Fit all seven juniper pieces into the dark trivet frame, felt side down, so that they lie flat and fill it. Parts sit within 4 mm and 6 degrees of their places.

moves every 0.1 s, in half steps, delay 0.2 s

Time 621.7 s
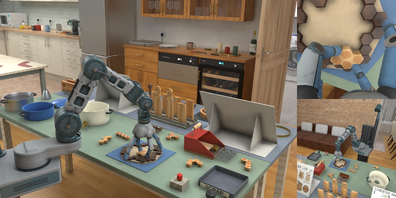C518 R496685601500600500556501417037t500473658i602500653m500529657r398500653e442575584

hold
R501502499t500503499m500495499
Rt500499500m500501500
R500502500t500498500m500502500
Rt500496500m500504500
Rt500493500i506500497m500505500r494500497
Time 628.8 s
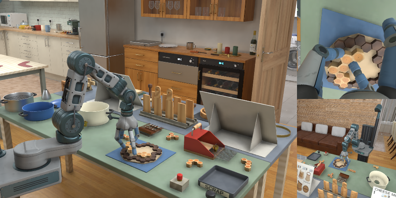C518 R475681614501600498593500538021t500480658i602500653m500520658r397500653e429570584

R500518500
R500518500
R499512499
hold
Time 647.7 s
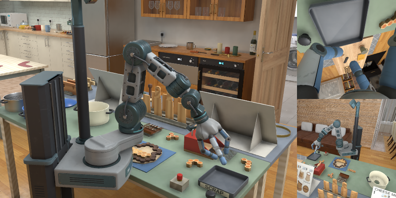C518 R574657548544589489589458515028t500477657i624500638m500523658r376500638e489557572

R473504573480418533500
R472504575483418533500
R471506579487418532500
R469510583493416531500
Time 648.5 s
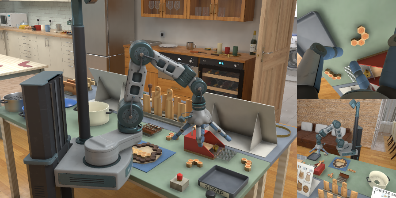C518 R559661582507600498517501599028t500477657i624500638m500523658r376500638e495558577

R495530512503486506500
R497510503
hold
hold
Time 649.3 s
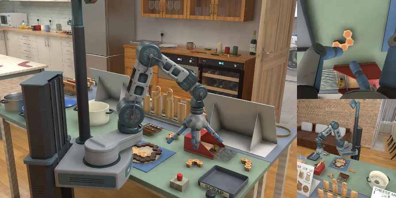C518 R556670589500600500495500600028t500477657i624500638m500523658r376500638e501560579

R500552500
R501548499
R500540500
R499530499
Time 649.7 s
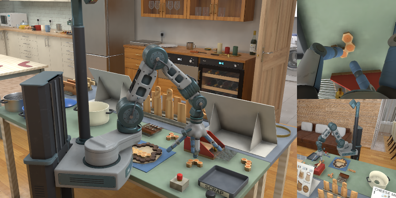C518 R557681590499600500495500600028t500477657i624500638m500523658r376500638e509563581

R500520500
R500512500
hold
hold
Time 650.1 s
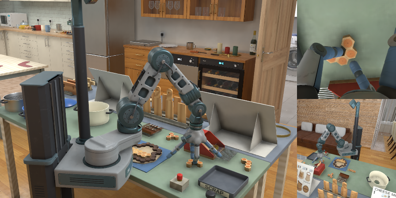C518 R556688590499600500495500600028t500477657i624500638m500523658r376500638e514566582

hold
R500502500t500505500m500495500
hold
R500502500t500505500m500495500
Rt500505500m500495500
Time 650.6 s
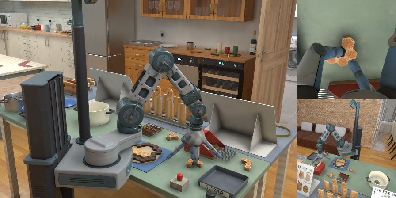C518 R557689590500600500495500600026t500478658i624500638m500522658r376500638e514566582

Rt500505500m500495500
Rt500505500m500494500
R500498500t500502498m500495497
R500492500t500504497i496500503m500492495r504500504
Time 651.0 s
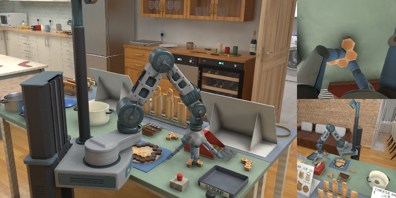C518 R557689590500600500495500600015t500484658i624500638m500517658r376500638e514566582

R500484500i493500506r507500506
R499464499500504500500t500507497m500491496r507500506
R497444500500508500500i493500505r506500505
R490418507500514500500i493500505r507500505
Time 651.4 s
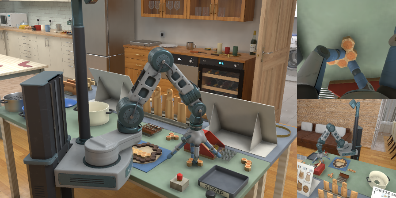C518 R557688590500600500495500600014t500484657i621500641m500516657r379500641e513566581

R477402519500520500500i493500505m500490496r506500504
R448406539500526500500t500506498i493500505r505500503
R422426556500530500500i493500505r506500504
R404452569499534501500i493500504r507500504e396488521
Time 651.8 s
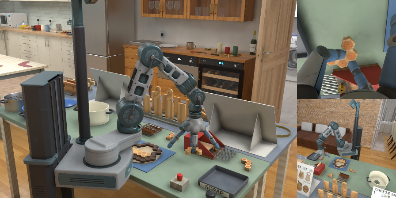C518 R554671592500600500505500600013t500485657i613500647m500516658r387500647e500560580

R396474575500536503500e405494524
R393490578500536503500r505500503
R393502578500536500500i498500501r503500502
R394516577500534500500
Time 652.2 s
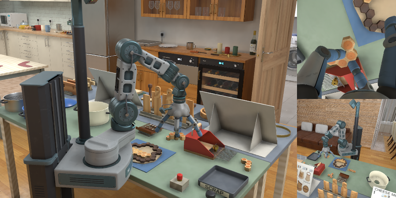C518 R532659608500600500533500594013t500485658i604500653m500516658r395500652e472557585

R398530572501530501500
R416554559501526501500
R439574542501522501500
R468572523501516501500
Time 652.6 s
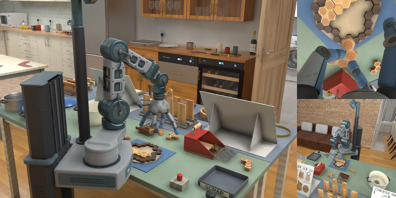C518 R512663622501600500553500585013t500485658i603500653m500516658r397500653e463557587

R490558507501508501500
R500532500e517508523
hold
hold
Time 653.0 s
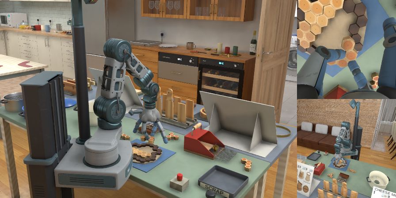C518 R503677628500600500563500578013t500485658i603500653m500516658r397500654e468558596

hold
hold
hold
R497502497
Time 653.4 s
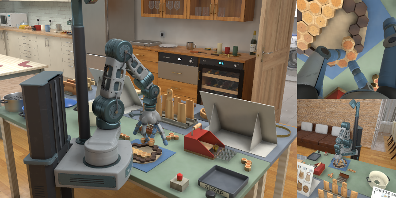C518 R504679628500600500563500578013t500485658i603500653m500516658r397500654e468558597

R496504496
R497504497
R499506499499498501500e498504509
R500512500e499506513
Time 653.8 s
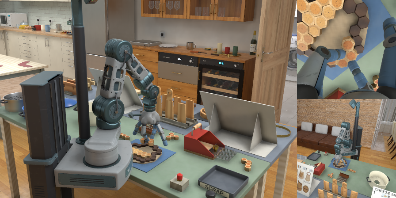C518 R503679627500600500563500578013t500485658i603500653m500516658r397500654e468559597

R500516500500500500500e505506513
R501522499e511508515
R500528500e515510516
R500520500
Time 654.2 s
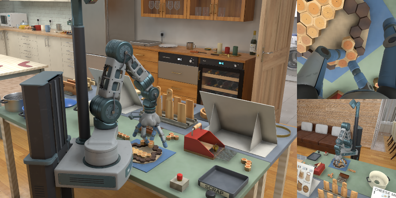C518 R503682627499600500562500578013t500485658i603500653m500516658r397500654e468560599

hold
hold
hold
R500502500t500505498m500492496
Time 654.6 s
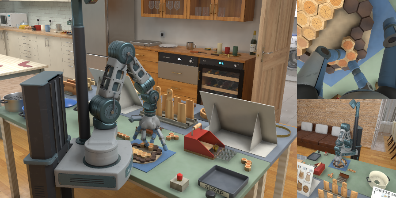C518 R503685627500600500562500578013t500485658i603500653m500516658r397500654e471561601

Rt500502499m500497499
Rt500499500m500501500
Rt500497500m500503500
Rt500495500m500505500
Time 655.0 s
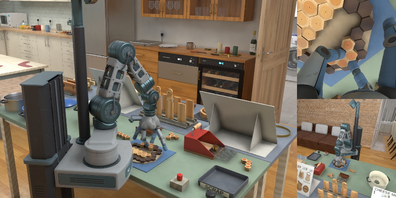C518 R503686627500600500562500578014t500484658i603500653m500517658r397500654e471561602

Rt500494499i510500494m500505499r490500494
Rt500496499i516500490m500503499r486500491
R500492500t500493500i516500489m500507500r483500488
R500474500i512500491m500506500
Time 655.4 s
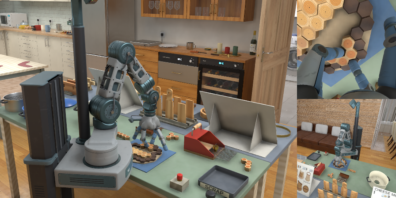C518 R503686627500600500562500578024t500478658i607500651m500521658r393500651e471561602

R499452499t500496500i507500494r492500493
R499436499500502500500i505500496r495500496
R507420495500506500500
R522402491500510500500
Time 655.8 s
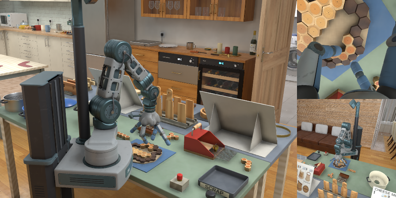C518 R503676627500600500563500578036t500473657i622500640m500527658r378500640e464558596

R543396480499514501500i501500499r499500499
R571410467499516501500
R594430456499516501500
R610450449499518501500e554500503
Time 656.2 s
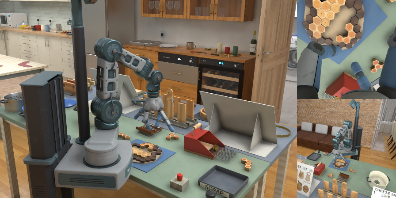C518 R509658624500600500569500573037t500472657i624500639m500528658r376500638e458557589

R615466446499520501500e571502508
R618478446500520500500e584506504
R621486446500520500500
R619492444499522499500
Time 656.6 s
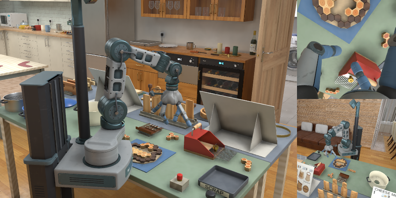C518 R533647614499600500578501563037t500472657i624500638m500528658r376500638e468557589

R619496444500522497500
R618498446500520497500
R617502444500522500500
R618504446501522499500
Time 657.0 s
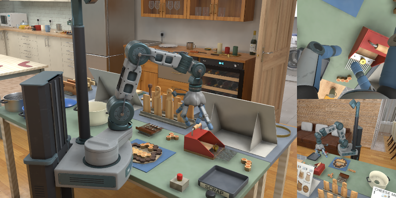C518 R559646602499600500587501550037t500472657i624500638m500528658r376500638e489559587

R618508446500520497500
R617514444500520497500
R617524447500520497500e604558473
R614536447501520499500
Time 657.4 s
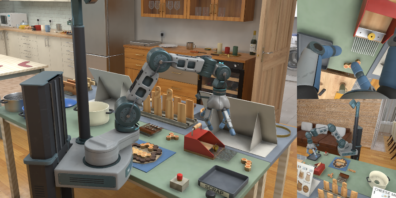C518 R584647590499600500594501535037t500472657i624500638m500528658r376500638e512566582

R607550452501518499500
R597568454500516497500
R576588464500514497500
R547604481500512497500
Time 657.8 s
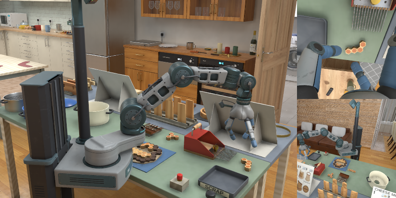C518 R608656579499600500598501521037t500472657i624500638m500528658r376500638e535580575

R525604493500510497500
R508584500
R501556501500502497500
R499526501
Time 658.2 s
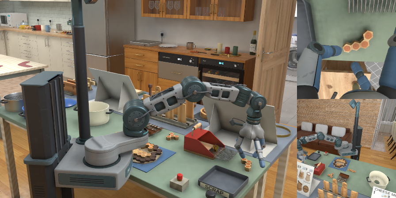C518 R617677574499600500599501513037t500472657i624500638m500528658r376500638e547595571

R499506501501500499500
hold
hold
R503516500
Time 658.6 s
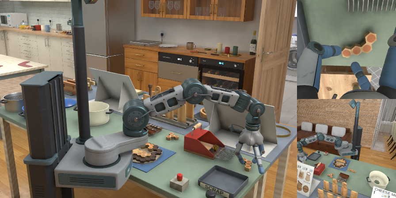C518 R617682575500600500599500513037t500472657i624500638m500528658r376500638e548597571

R506532500e509526502
R504534498
R500526500
R499514501
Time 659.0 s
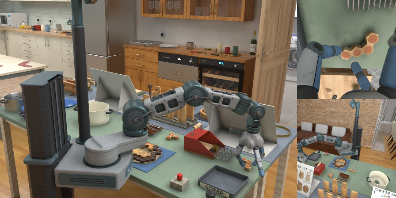C518 R618687574500600500599500512037t500472657i624500638m500528658r376500638e549601571

hold
hold
hold
Rt500505500m500494500
R500502500
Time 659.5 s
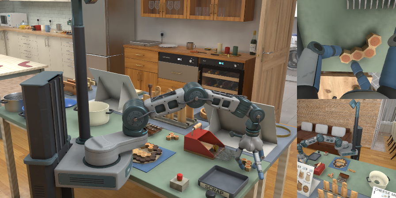C518 R618689575500600500599500513037t500472657i624500638m500528658r376500638e549602571

Rt500505500m500494500
Rt500505500m500494500
Rt500505500m500494500
Rt500501500m500497500
